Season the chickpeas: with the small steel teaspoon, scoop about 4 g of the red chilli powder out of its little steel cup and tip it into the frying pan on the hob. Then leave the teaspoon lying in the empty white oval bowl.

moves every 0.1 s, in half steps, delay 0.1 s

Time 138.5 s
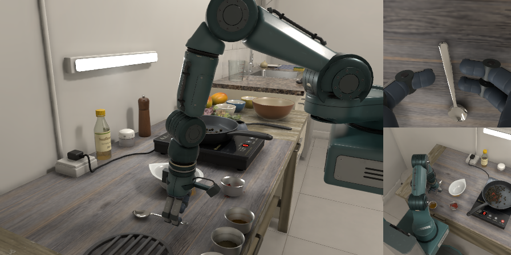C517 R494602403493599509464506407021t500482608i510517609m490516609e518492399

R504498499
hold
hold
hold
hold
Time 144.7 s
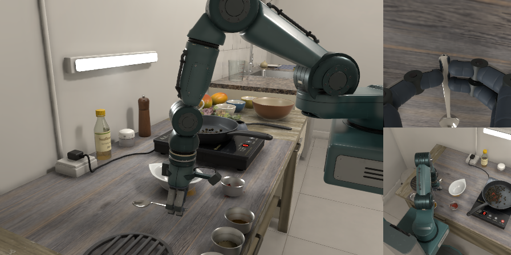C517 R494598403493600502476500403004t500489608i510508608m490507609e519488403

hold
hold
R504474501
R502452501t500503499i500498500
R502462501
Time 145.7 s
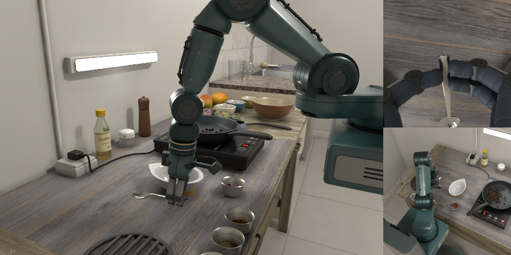C517 R494592403494600502476500403003t500489608i510507608m490507610e523483404

Rm500497498
hold
R516486503497502497500
R537466507495506488500
R555450513491508482500
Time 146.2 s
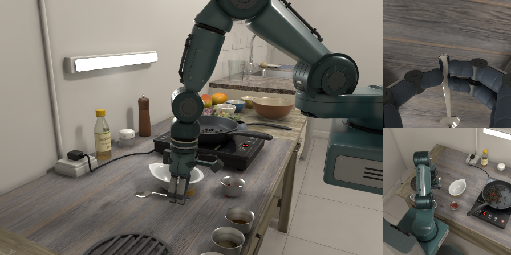C517 R496590403495600501474500403003t500489608i510508609m490507610e523482404

R564444516490510478500
R573444520489514476500
R581448523489516474500
R587458529489518474500
R590470534490520478500
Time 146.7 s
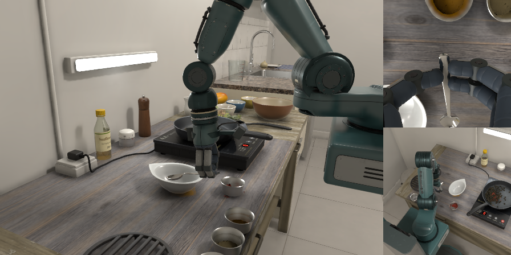C517 R515576408516598491463497407003t500489608i510508609m490507610e535472411

R589478538491520481500
R587482537493520483500
R577486536494518486500
R563488532495514488500e523492520
R554490529495512490500e517496505
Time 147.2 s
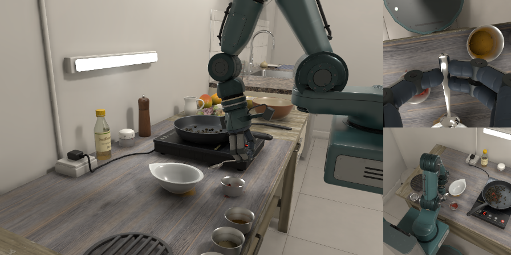C517 R537571417528594480447497415003t500489608i510508609m490507610e545466421

R552486527491514487500e514500509
R555480534487516481500e513504525
R539486535484512476500e489518543
R512504529482506471500e457536552
R492522519481500473500
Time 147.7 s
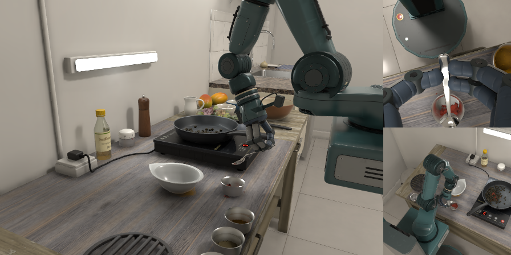C517 R548568425539586466437498423003t500489608i510507609m490507610e548467427

R486534510484498478500
R492528506491500487500
hold
hold
hold
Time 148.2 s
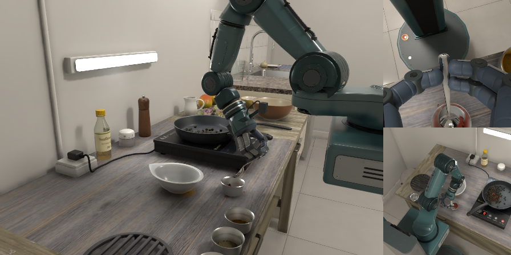C517 R546573427550576458436499423003t500489608i510507609m490507610e536478437

hold
hold
hold
hold
hold
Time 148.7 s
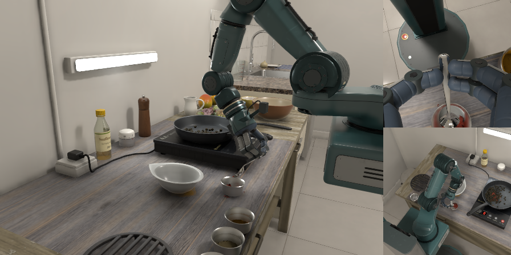C517 R546573426550576458436499423003t500489608i510507609m490507610e536477437

hold
hold
hold
R502516507495494496500
R503530511492488491500
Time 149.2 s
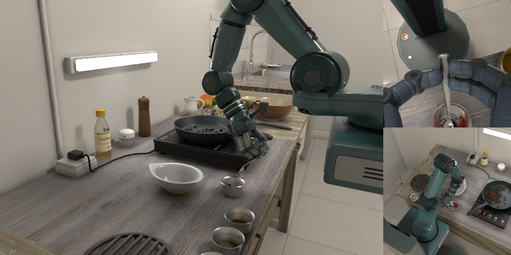C517 R546573426550576458436499423003t500489608i510507609m490507610e536477437

R501538509494490494500
R503540505
R504536501501498503500
R504530501505498506500
R502522501507500511500
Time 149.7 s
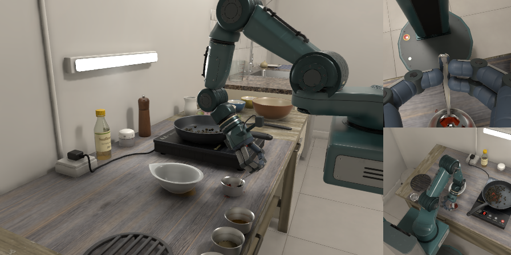C517 R546584428555573459442498419003t500489608i510507609m490507610e530487442

R501516503510500516500
R499512502511500518500
R499512502510500516500
R499510502509500513500
R499510504509500513500
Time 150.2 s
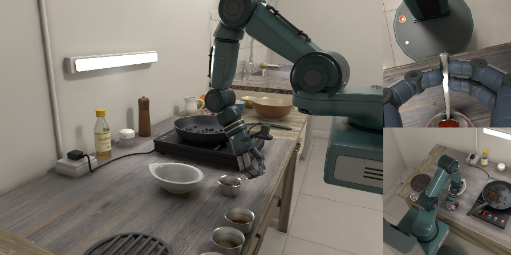C517 R546588428545582465442498419003t500489608i510508609m490507609e531486441

R504512501512500516500
R507516498512500521500
R510516495514500523500
R513512493516500524500
R512506495514500521500e519488485
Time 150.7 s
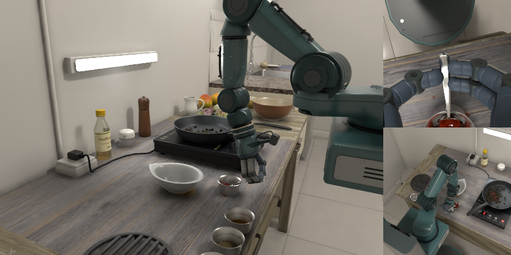C517 R546592428530592475442497418003t500489608i510507609m490507610e533483440

R509502497513500519500e525488479
R506496495512500516500e531486474
R505488497508500515500
R504480499507500511500
R506474500506500508500
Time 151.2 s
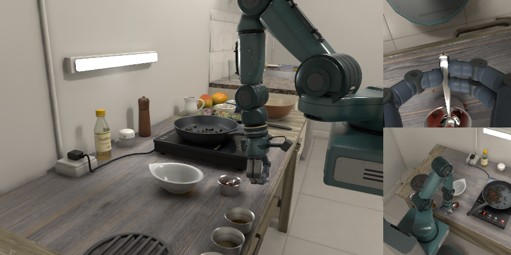C517 R547591427515598485443496418003t500489608i510507609m490507610e541479434

R504482501
hold
hold
hold
hold
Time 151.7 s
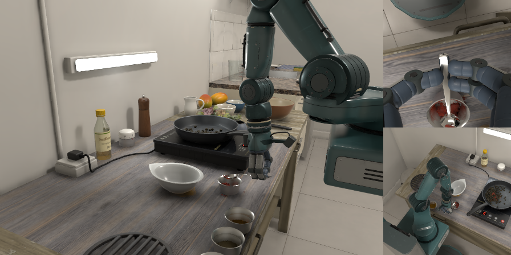C517 R548589427513598487443497418003t500489608i510507609m490507610e546476429

hold
hold
hold
hold
hold
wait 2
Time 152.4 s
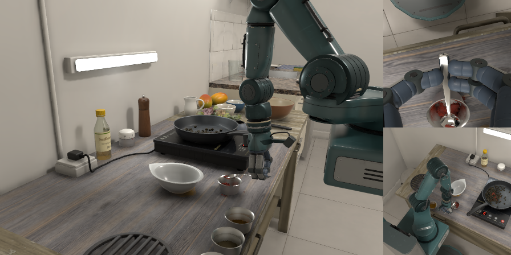C517 R548589427513598487443497418003t500489608i510507609m490507610e546476429

hold
hold
R504490508493492489500
R509482513488486477500e492504491
R507480517485486472500e487510496
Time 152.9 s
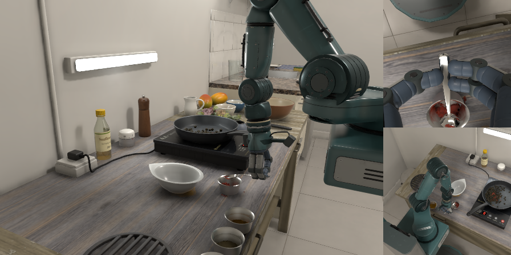C517 R548589427514598487443497418003t500489608i510507609m490507610e545476429

R504482514484488472500
R499484510484494470500
R495486509485498468500
R492492506484500470500
R492500506485500472500
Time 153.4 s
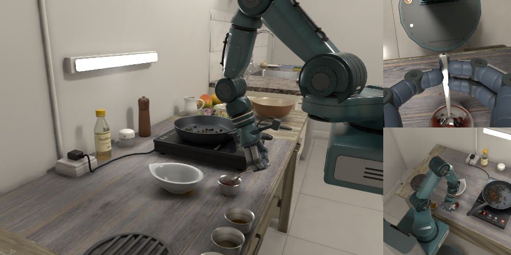C517 R548583430543587475451499413003t500489608i510507609m490507610e539480431

R494512505489500480500
R497518503495500490500
R501512503
R502504501
hold
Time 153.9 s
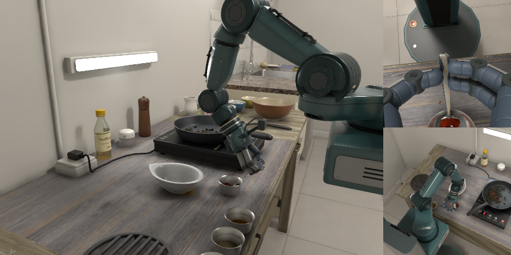C517 R547586431555577468451499413003t500489608i510507609m490507610e532488436

Rt500504497m500498499
hold
hold
hold
R504500501498500499500
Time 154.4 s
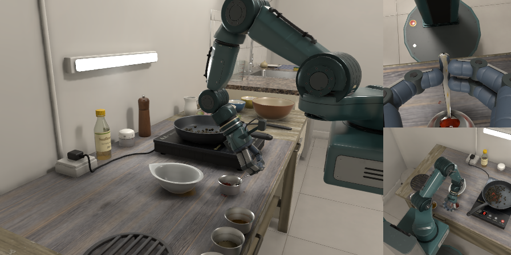C517 R547586431555577468451499413003t500490608i510508609m490507610e532488436

R501502504
R499502510498502499500
R501506509497502501500
R503508503499500502500
hold
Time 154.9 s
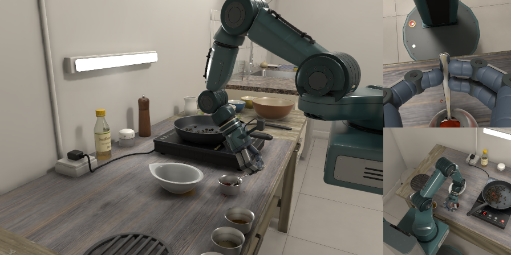C517 R546586432555577466450498413003t500490608i510508609m490507609e532490437

hold
R504500501
hold
hold
hold
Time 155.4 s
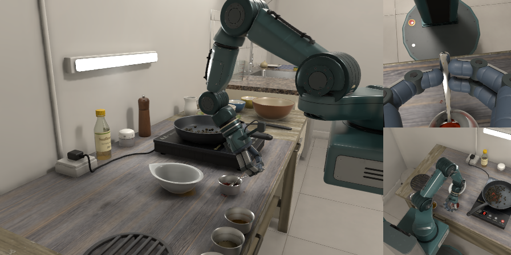C517 R547587432554577467450498413003t500490608i510508609m490507609e532490437

hold
hold
R504500499
hold
hold
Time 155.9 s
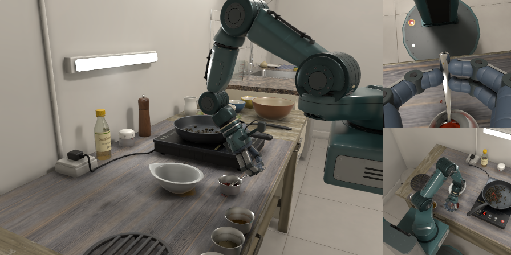C517 R547587432554577467450498413003t500490608i510508609m490507609e532490437

hold
hold
hold
R499498502
R497498503
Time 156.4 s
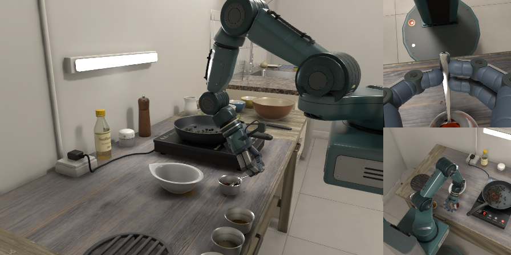C517 R547587432554577467450498413003t500490608i510508609m490507609e532490437

R494498505
R494498505i500496497m500498500
hold
hold
hold
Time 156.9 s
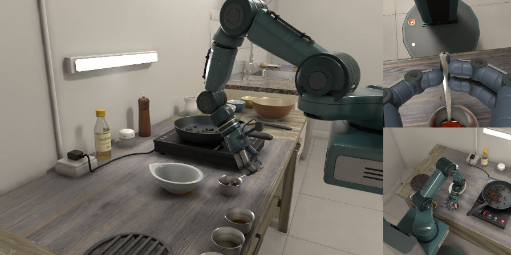C517 R545587433554577467450498413003t500490608i510508609m490507610e531490437

hold
hold
hold
R499500502
R497500503
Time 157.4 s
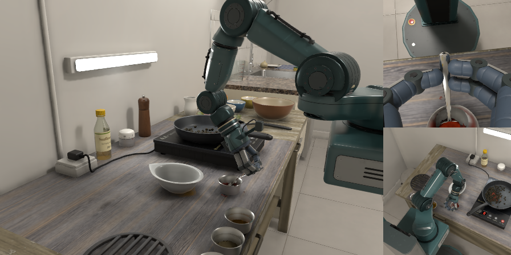C517 R545587433554577467450498413003t500490608i510508609m490507610e531490437

R497498503
R497498503
hold
hold
hold
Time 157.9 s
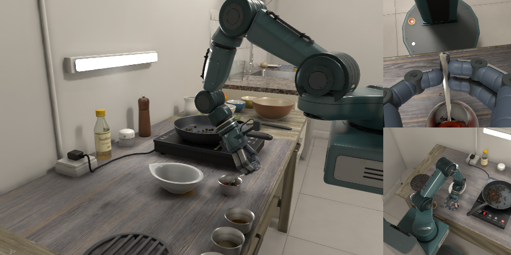C517 R544587433555577467450498413003t500489608i510508609m490507610e531490437

hold
hold
hold
hold
hold
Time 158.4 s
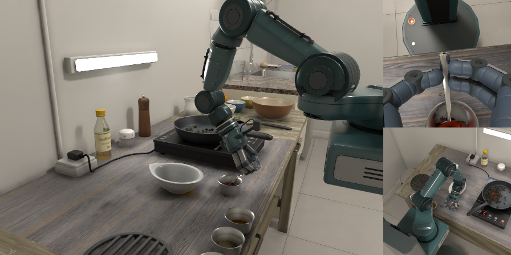C517 R544587433554577467450498413003t500489608i510508609m490507610e531490437

hold
hold
hold
hold
hold
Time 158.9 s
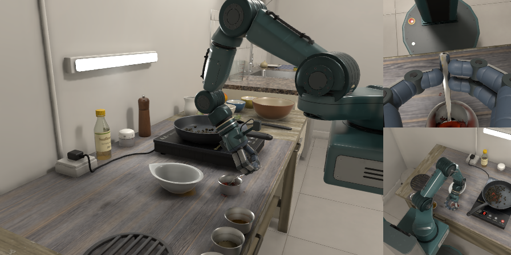C517 R544587433554577467450498413003t500489608i510508609m490507610e531490437

hold
hold
hold
hold
hold
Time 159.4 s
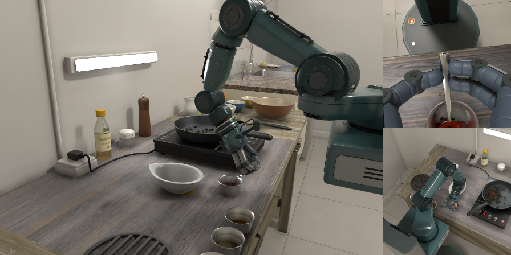C517 R544587433554577467450498413003t500489608i510508609m490507610e531490437

hold
hold
hold
hold
hold
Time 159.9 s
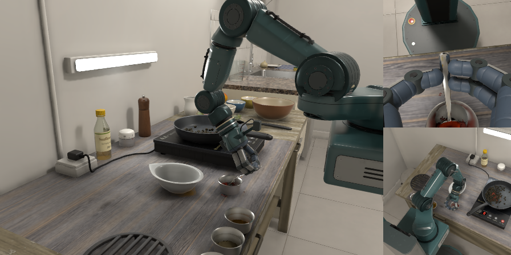C517 R544587433554577467450498413003t500489608i510508609m490507610e531490437

hold
hold
hold
hold
hold
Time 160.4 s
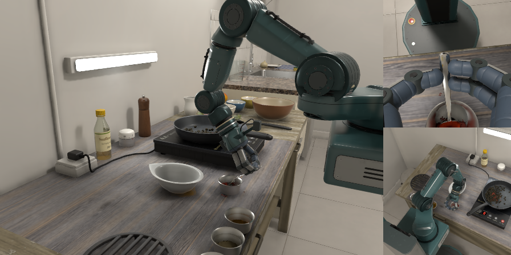C517 R544587433554577467450498413003t500489608i510508609m490507610e531490437

hold
hold
hold
hold
hold
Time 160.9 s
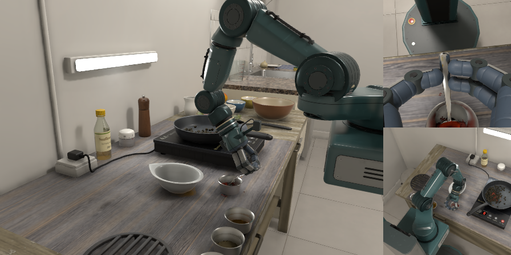C517 R544587433554577467450498413003t500489608i510508609m490507610e531490437

hold
hold
hold
hold
hold
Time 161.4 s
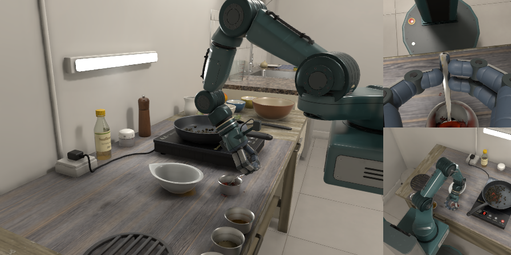C517 R544587433554577467450498413003t500489608i510508609m490507610e531490437

hold
hold
hold
hold
hold
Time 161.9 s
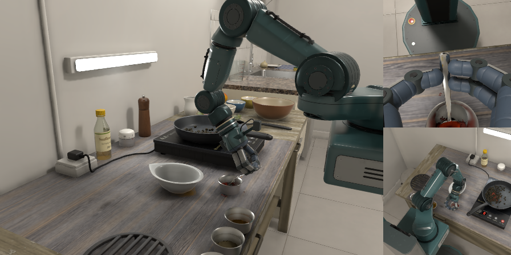C517 R544587433554577467450498413003t500489608i510508609m490507610e531490437

hold
hold
hold
hold
hold
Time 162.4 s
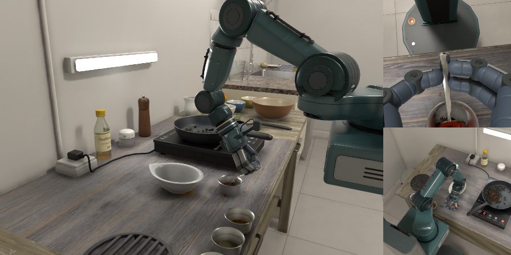C517 R544587433554577467450498413003t500489608i510508609m490507610e531490437

hold
hold
hold
hold
hold
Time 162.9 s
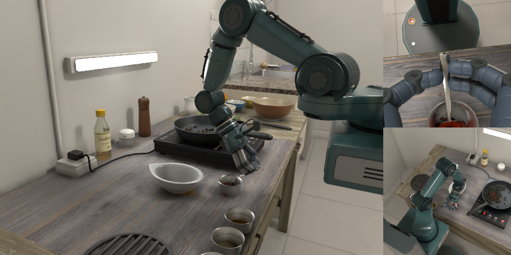C517 R544587433554577467450498413003t500489608i510508609m490507610e531490437

hold
hold
hold
hold
hold
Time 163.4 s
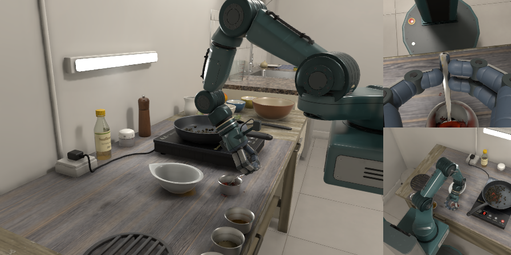C517 R544587433554577467450498413003t500489608i510508609m490507610e531490437

R506508500501502509500
R511514499502502520500
R515518498505502525500
R514518496507502525500
R512516495509502524500t500505497i500495496m500497499
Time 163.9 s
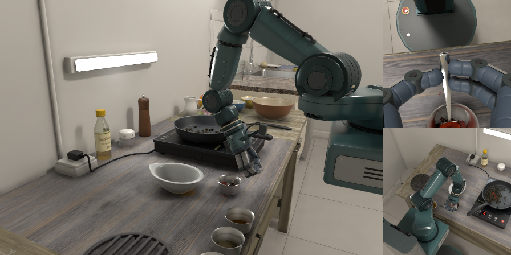C517 R545589433547582468450495414003t500489608i510508609m490507610e534488438

R508512496509502519500
R507508498509502518500
R505506497510500516500
R505502497510498514500
R504500499513498512500t500504498i500496498m500498500
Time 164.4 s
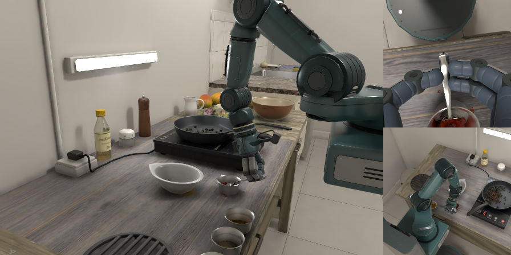C517 R547593432528593475450492414003t500489608i510507608m490507610e539484437

R504496499511500512500
R504492499507500511500
R506486500505500510500e523484480
R506482500503500509500e525484479
R504480499504500508500e522480477
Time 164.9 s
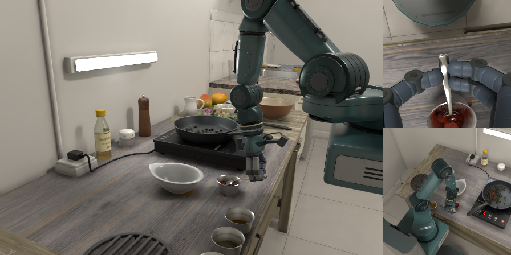C517 R547592432519597484451495413003t500489609i510507608m490507611e544480433

R503480499503500505500e518484476
R502486501e511490485
R504494501t500504497m500497498e503496497
hold
hold
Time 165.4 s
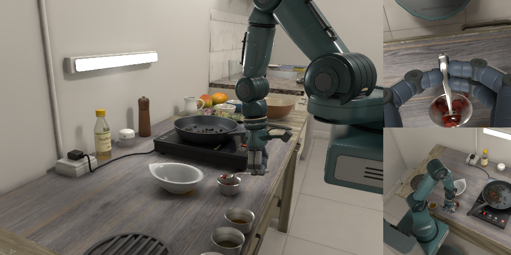C517 R547588432515598485451495413003t500489609i510507608m490507611e548477429

hold
hold
R497500491500514500500
R493500481498530499500i500497499e503504484
R490500478497536497500
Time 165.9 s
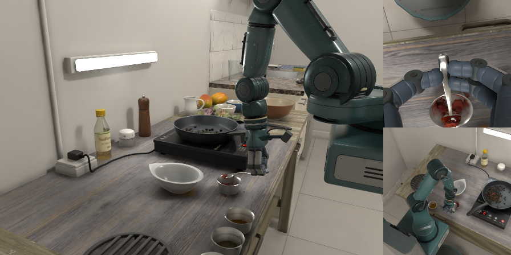C517 R547588431515598485448495415003t500489609i510507608m490507611e547477429

R488498479497536497500m500497498
R485498481495536496500
R484498483493534496500
R484498483492534493500
R482498484492534493500
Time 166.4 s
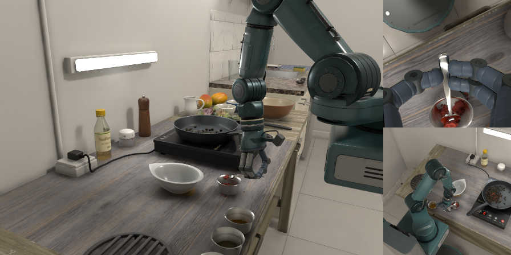C517 R544588426512597478425494434003t500489608i510507608m490507611e546478427

R481496488490534493500
R482496490486532491500
R483496493483530493500m500497497
R482496499481528492500
R482498503477526493500
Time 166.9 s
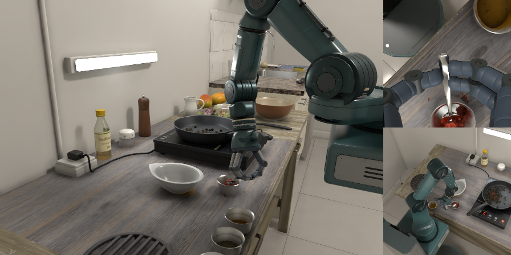C517 R538587421510592463407495463003t500489608i510507608m490507610e544480429

R484502505477522493500
R490506505485514495500
R497506503492506498500
R503502505
R502500507497500501500
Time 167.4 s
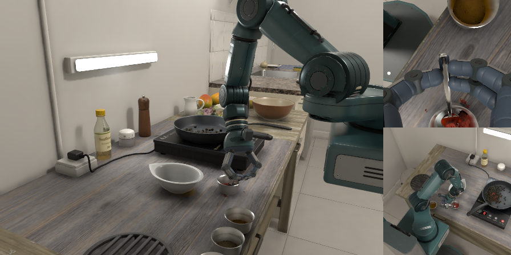C517 R534588422508585448402496479003t500489608i510507608m490507610e541486437

R501498511
R499498510498500499500
R499498510
R500500508
R503502505504500501500
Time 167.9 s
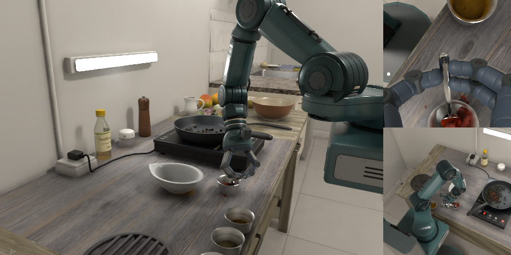C517 R533588424508584446402496479003t500489608i510507608m490507610e541486439

R502504501510500503500
R504510495517500505500
R505516491523500507500
R507516492525500508500
R505514491523500507500
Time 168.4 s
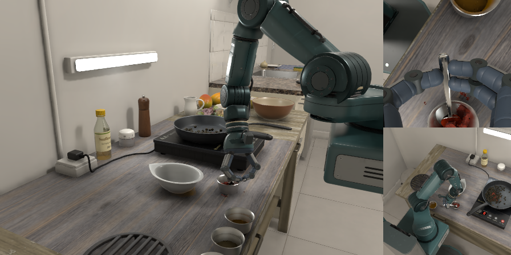C517 R533590424505590456402496479003t500490608i510507608m490507610e541485435

R504510495519500506500
R503506497515500505500
R504502499513500504500
R505498497511500504500
R503494499511500504500
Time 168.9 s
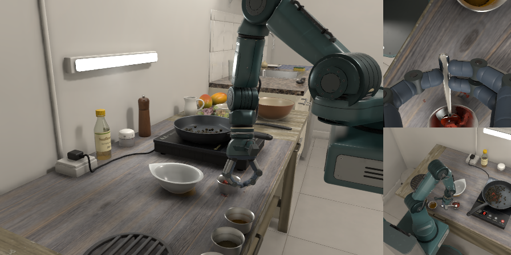C517 R534593422501596471403494478003t500490608i510507608m490507610e543483428

R503492499511500504500
R503486499510500503500
R503482497506498502500
R503480497504498501500
R503480499504500501500
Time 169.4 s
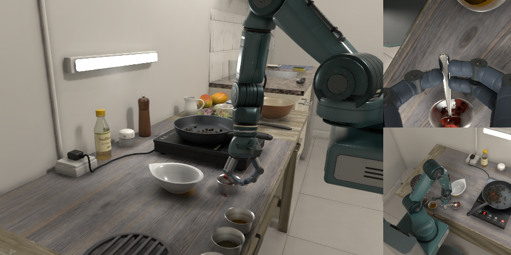C517 R534591422498598481403494477003t500490608i510507608m490507610e545479423

hold
R504494501
hold
hold
R502500501
